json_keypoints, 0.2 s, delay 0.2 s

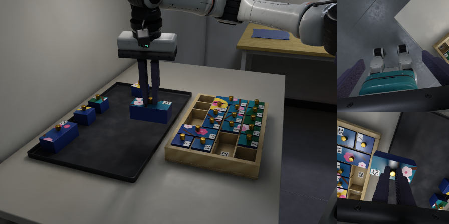R 343 -538 149, -8 -9 -99, 72 -69 1, 13. L 301 -53 362, 0 0 -100, 0 -100 0, 128. Base. Camera 698 57 484, -50 -72 -48, -82 57 -1
{"right": {"points": [352.1, -526.3, 267.7, 331.2, -526.2, 148.4, 354.9, -549.0, 148.7]}, "left": {"points": [300.9, -52.7, 482.3, 301.0, -126.9, 362.5, 300.7, 21.1, 362.2]}, "base": [0.0, 0.0, 0.000]}

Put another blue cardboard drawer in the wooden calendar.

{"right": {"points": [306.2, -483.7, 267.3, 289.7, -477.1, 148.1, 294.8, -497.0, 148.1]}, "left": {"points": [300.8, -52.6, 482.4, 301.0, -126.8, 362.5, 300.7, 21.2, 362.2]}}
